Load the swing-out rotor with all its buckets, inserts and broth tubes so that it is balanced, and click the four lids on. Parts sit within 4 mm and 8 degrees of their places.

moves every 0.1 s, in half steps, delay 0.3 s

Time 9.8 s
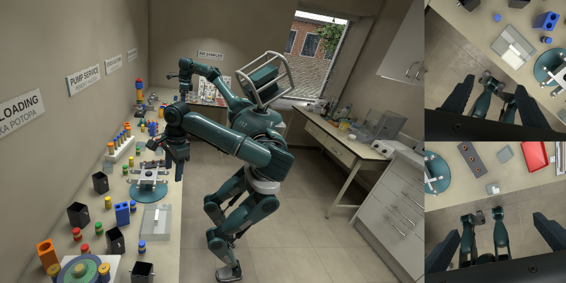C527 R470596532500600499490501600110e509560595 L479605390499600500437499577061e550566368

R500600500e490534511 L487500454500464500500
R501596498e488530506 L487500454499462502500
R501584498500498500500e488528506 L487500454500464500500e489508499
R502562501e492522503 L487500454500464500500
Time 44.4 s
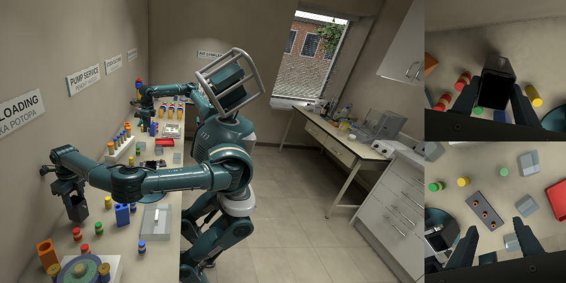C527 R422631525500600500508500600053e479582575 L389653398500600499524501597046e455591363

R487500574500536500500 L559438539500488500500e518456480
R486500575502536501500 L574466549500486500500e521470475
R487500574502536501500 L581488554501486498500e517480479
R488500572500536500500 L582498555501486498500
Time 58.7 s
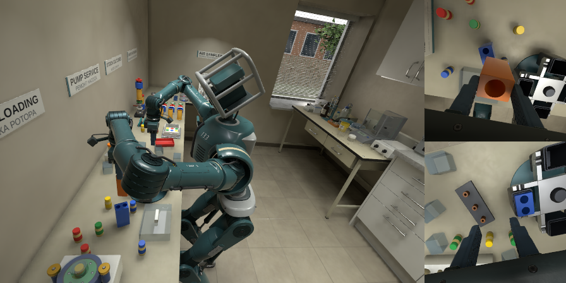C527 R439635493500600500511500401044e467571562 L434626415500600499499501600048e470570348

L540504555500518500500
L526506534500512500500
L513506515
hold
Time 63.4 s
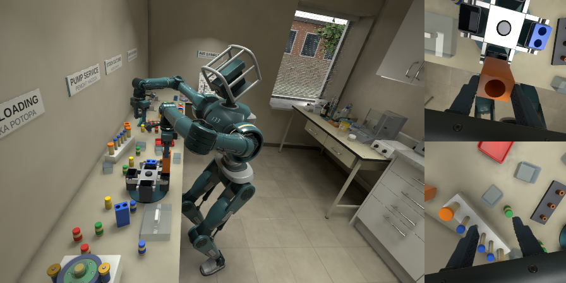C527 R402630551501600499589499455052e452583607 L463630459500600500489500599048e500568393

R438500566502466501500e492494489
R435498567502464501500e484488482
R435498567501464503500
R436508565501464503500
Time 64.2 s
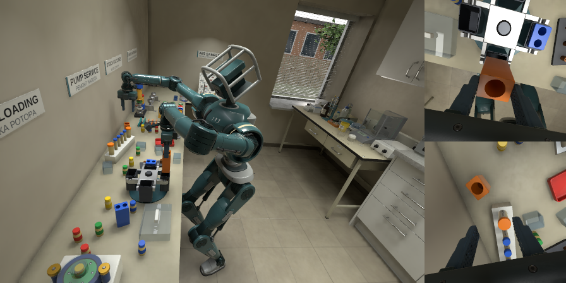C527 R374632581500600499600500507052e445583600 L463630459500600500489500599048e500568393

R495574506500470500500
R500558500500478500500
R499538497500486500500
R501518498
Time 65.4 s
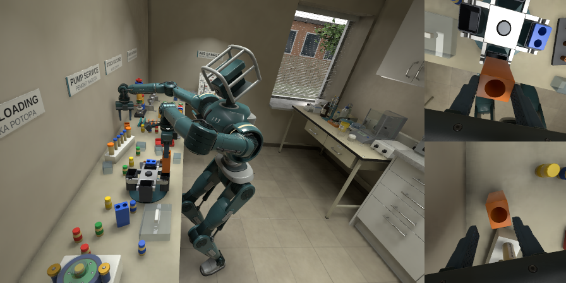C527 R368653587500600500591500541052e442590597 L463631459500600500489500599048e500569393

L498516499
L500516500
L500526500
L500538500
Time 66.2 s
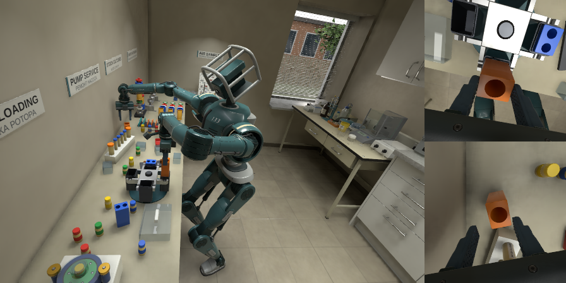C527 R368653587500600500591500541052e442590597 L462644459500600500489500599048e497575393

L500540500
L500526500
hold
L500502500
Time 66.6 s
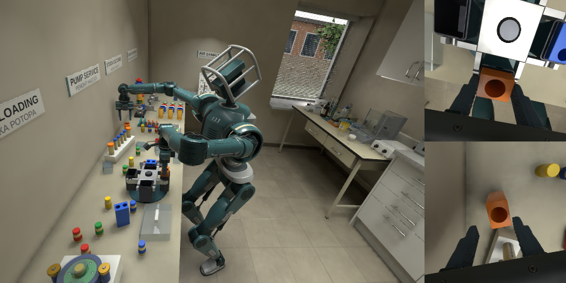C527 R368653587500600500591500541052e442590597 L462656459500600500489500599048e494581393

hold
hold
R503512504
R506524507 L500500500500500500510
R506530510500502500500 L500500500500500500508
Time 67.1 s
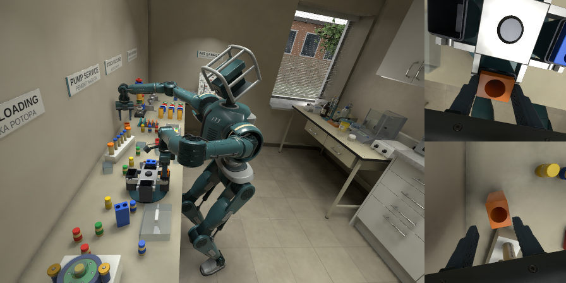C527 R368653587501600500591500541052e442590597 L462658459500600500489500599048e494582393

R503530508
R502528505500502500500
R502522501500502500480
R502514501
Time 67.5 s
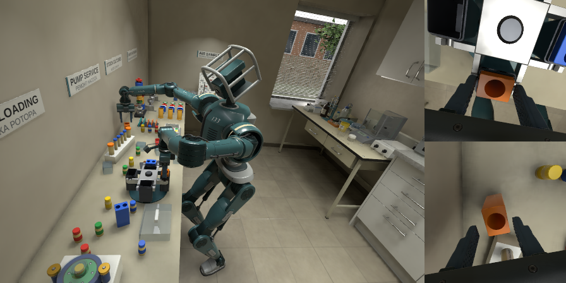C527 R369659589501600500592499540052e443592599 L462658459500600500489500599056e494582393

R500506500
hold
hold
hold
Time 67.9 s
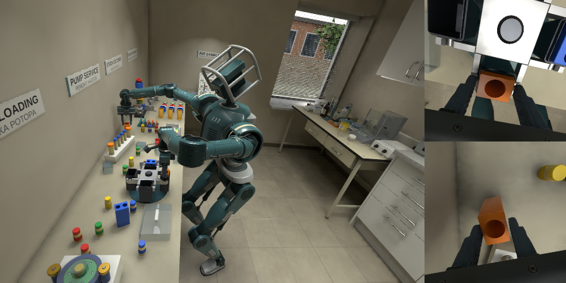C527 R370662589501600500592499539037e442594599 L462658459500600500489500599056e494582393

hold
R500476500 L500476500
R500448500 L500450500
R500420500e504468502 L504426491
R500400500e505458498 L509412476
R503392493502502501500e507460499 L519424451
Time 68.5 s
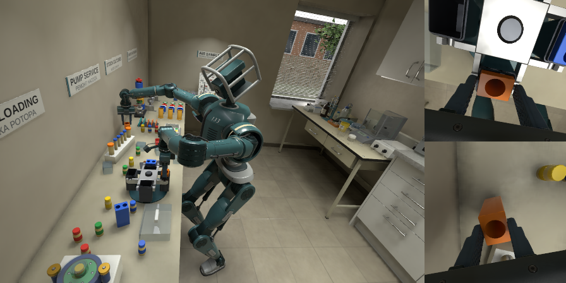C527 R369659589501600500592499539037e443592599 L462654459500600500489500599056e495579393

R507398481502504501500 L528444427
R518416453500504500500 L531470411
R528438427500506500500 L532488405e588512445
R536468411500506500500 L533498407e586516455
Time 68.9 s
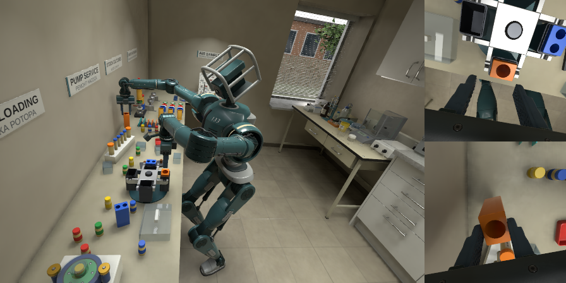C527 R370637588500600500592500538037e444583599 L465637451500600500489500599056e507573385

R539488404498506499500 L531504417500500500500e582520462
R540498402498506499500 L523508438
R541500400498506499500 L514506460
R541502400498506499500 L506504483
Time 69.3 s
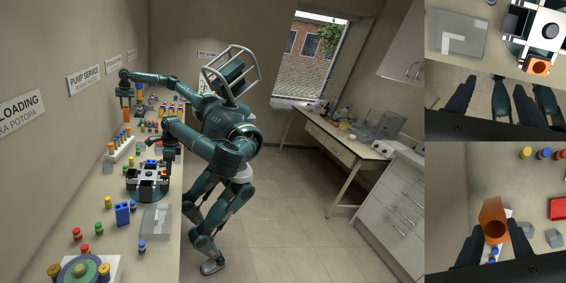C527 R376626571500600501594500535037e445580599 L472634430500600500489500599056e527577375

R540502402500506500500 L500502496
R541502400500506500500e484480468
R541500400498506499500
R541498400498506499500
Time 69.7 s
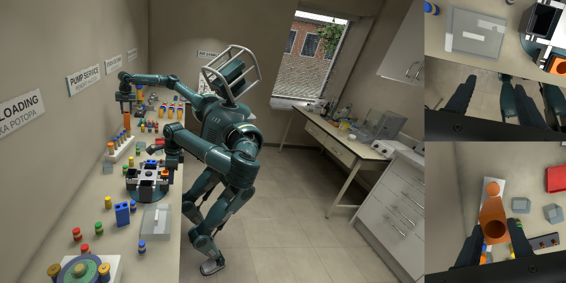C527 R385626549500600500595500530037e443578595 L474635423500600500489500599056e531579373

R540500402500506500500
R540500402500504500500
R538500401500504500500e481478438
R539500404500506500500e483480434
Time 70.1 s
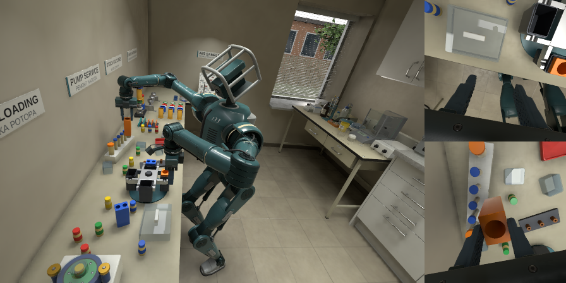C527 R394626527500600500597500526037e438574585 L474636423500600500489500599056e531579373

R538500401499506502500e485482429
R538500401498506499500e487484425
R538498401500506500500
R540500402499506502500
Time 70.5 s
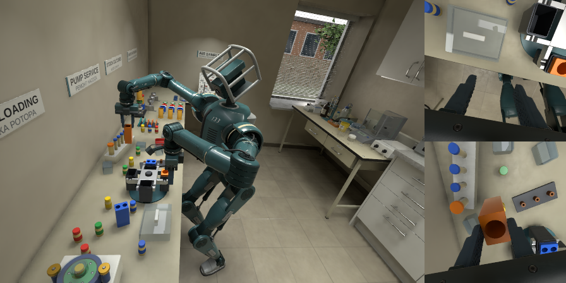C527 R402626505499600501598501522037e434570570 L474636423500600500489500599056e531579373

R540500402499506502500
R538498401500506500500
R538500401500506500500
R537504404499506502500e515498412
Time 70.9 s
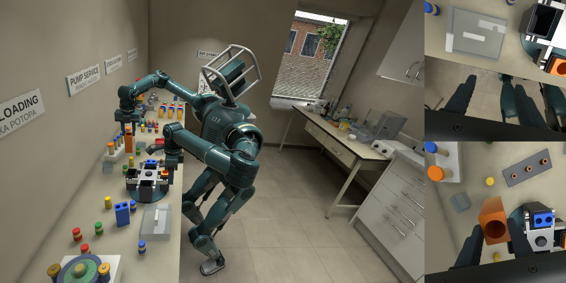C527 R411626482499600501598501517037e433567552 L474636422500600500489500599056e531579373

R531506415e518500420
R522512440497504501500e513506444
R515516465
R506512487
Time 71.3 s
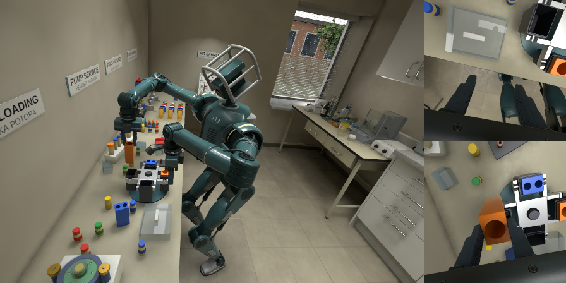C527 R420627461499600501599501513037e435567532 L474636422500600500489500599056e531579373

hold
hold
hold
R501512498501500498500
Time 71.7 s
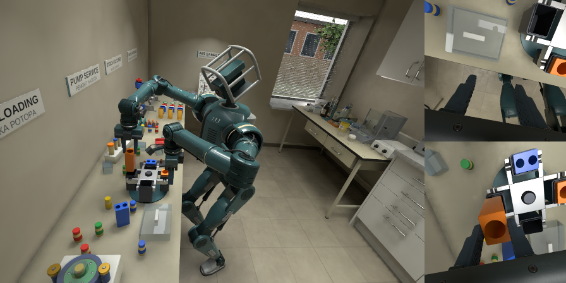C527 R422630454499600500599501511037e436569528 L474635423500600500489500599056e531579373

R502522496500500496500
R502516496
hold
L502500501
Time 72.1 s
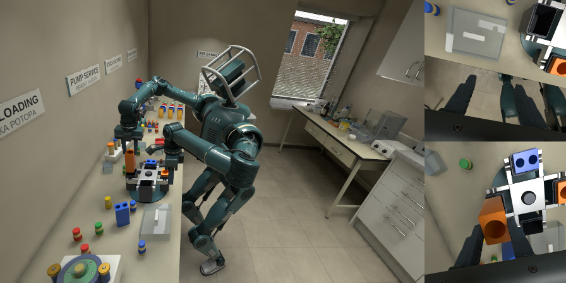C527 R422632453500600500599500511037e436570527 L474635423500600500489500599056e531579373

hold
R500502500
R502508501
R501514503
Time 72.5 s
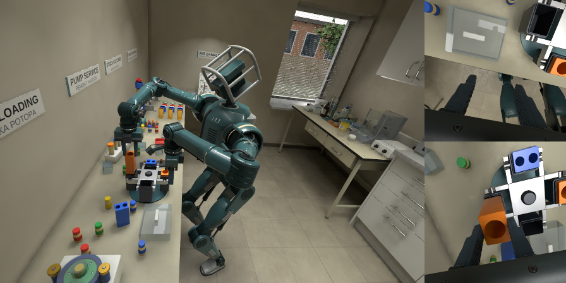C527 R423633453501600500599499511037e436571527 L474636423500600500489500599056e531579373

R501520503
R500528500
R500546500
R502564501
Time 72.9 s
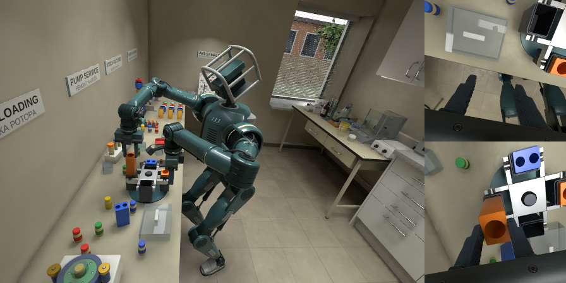C527 R423636454501600500599499511037e435572527 L474636423500600500489500599056e531579373

R502572501
R500568500
R500550500
R502532501
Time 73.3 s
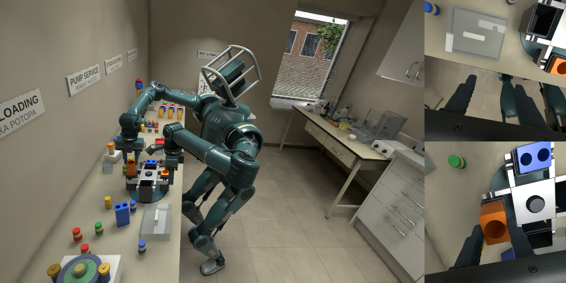C527 R423649454500600500599500511037e433578526 L474636423500600500489500599056e531579373

R502514501
hold
R500502500501500498500
hold
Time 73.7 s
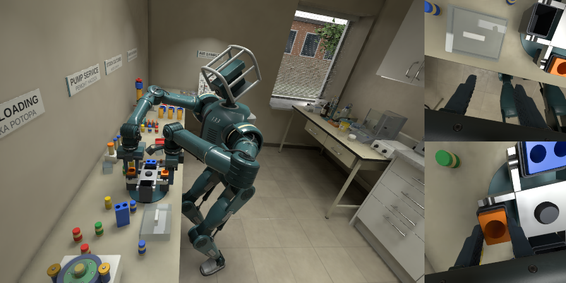C527 R423656454500600500599500511037e433582526 L474635423500600500489500599056e531579373

hold
R502502501500500500510
R502502501500500500508
hold
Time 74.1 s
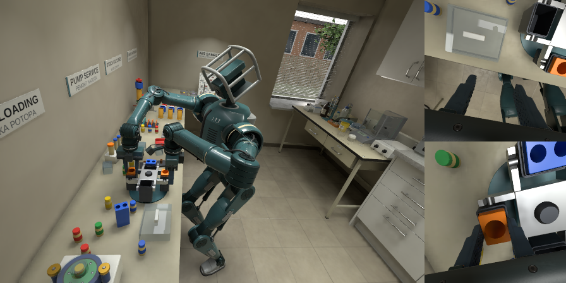C527 R423656454501600500599499511037e433582525 L474636423500600500489500599056e531579373

hold
R497496501 L496498498
R497476501 L484484492500496500500
R499452502 L467472486500492500496
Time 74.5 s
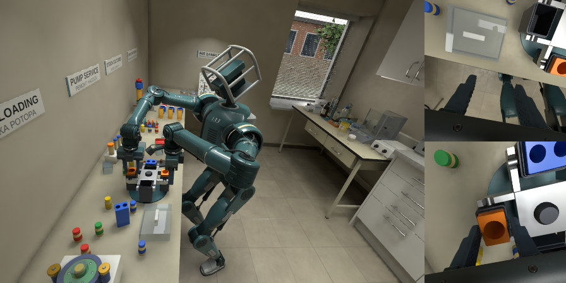C527 R423657454501600500599499511045e433582526 L474636423500600500489500599056e531579373

R495428511 L439476475500488500500
R488414525e504450529 L415486464500484500500e454490518
R476426551 L404494459500482500500e446492521
R466448572 L401500457500482500500e441494525
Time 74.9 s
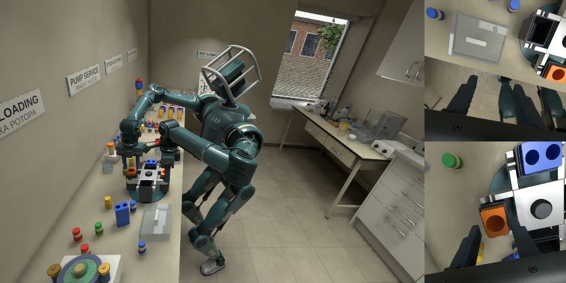C527 R422647455501600500599499511045e433578528 L466631419500600500483500599052e527577374

R459474587 L399504456500482500500
R457492595 L401508457499482502500
R456498597 L411532460499482502500
R456500592 L427556467499482502500
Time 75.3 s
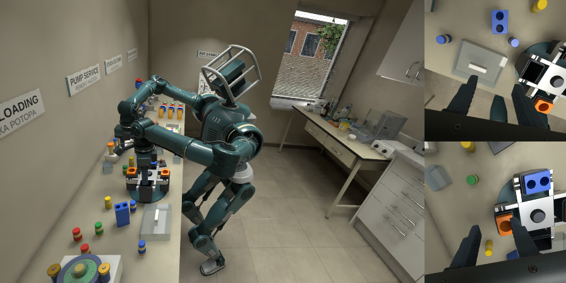C527 R415635469500600500599500511045e432571542 L445631410501600500470500595052e514576380

R459502587 L456578481499482502500
R462502579 L482588491499484502500
R472504560 L495572497500488500500
R485508537e505500527 L498546499500492500500
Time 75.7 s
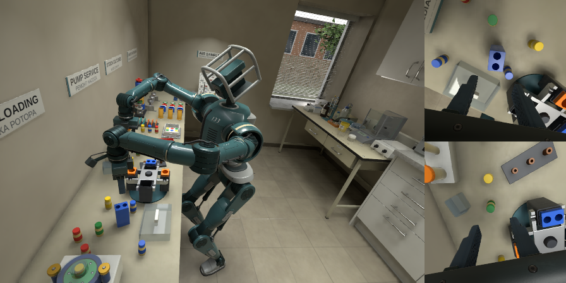C527 R406635490501600500599500511045e431572561 L430642403501600500457500590052e503582385

R492506516 L500524500
R497500505
hold
R500500500
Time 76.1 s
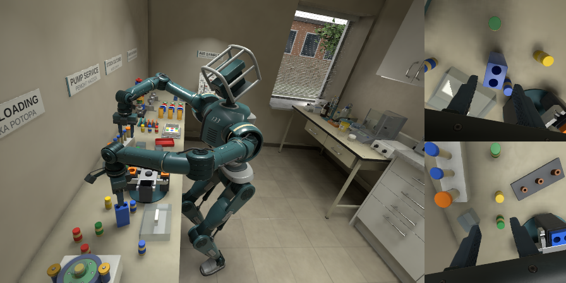C527 R401636500501600500599499511045e432573568 L429653403501600500451500587052e502587385

L500502500
L502514501
L503526504
L503532504499500502500
L502532501
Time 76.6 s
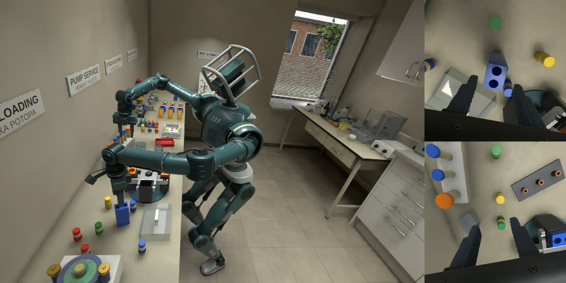C527 R401636500500600500599500511045e432573568 L429654403500600500451500587052e502588385

L500528500
L500524500500500500480e494502504
L499516502e496500503
hold
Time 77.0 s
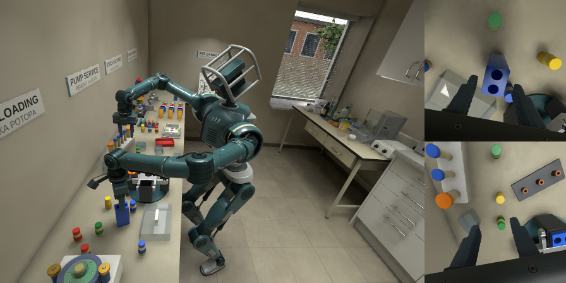C527 R401636500500600500599500511045e432573568 L430661403500600500451500587052e502591385

hold
hold
hold
L500500500500500500495
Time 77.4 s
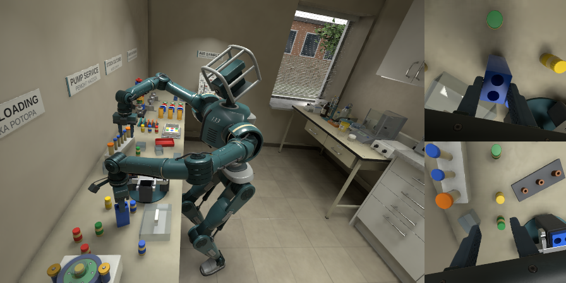C527 R401636500500600500599500511045e432573568 L430663404500600500451500587037e501591385

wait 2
R495484515 L500476500
R487472536500498500505 L500448500
R479474563499496502500 L500418500
R470486586499494502500 L501402503
R464494598500494500500 L503394508500508500500
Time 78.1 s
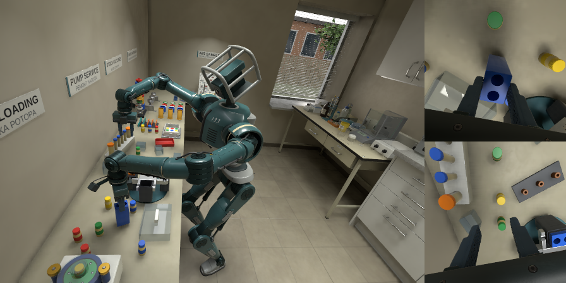C527 R400633504500600500599500512049e433572571 L429658403500600500451500587037e502589385

R465500601500494500500e522512561 L509398518500518500500
R465500601500496500500e524510556 L520414543500524500500
R463500600500496500500 L530438567500526500500
R463500600502494501500 L537466584500526500500
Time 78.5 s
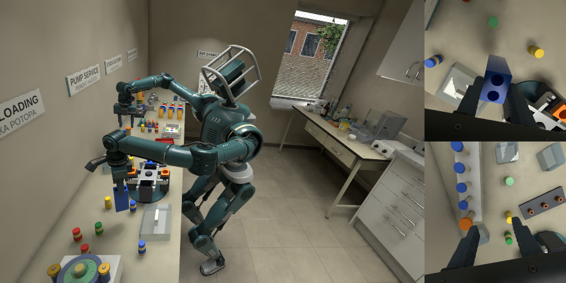C527 R393631524500600500599500516050e438575585 L430636405499600500457500590037e504579385

R463502600502494501500 L541486595501526498500e501478507
R464512598500494500500 L540500592501526498500
R468530591500494500500 L536506583502524501500
R475556566502496501500 L527514559502518501500
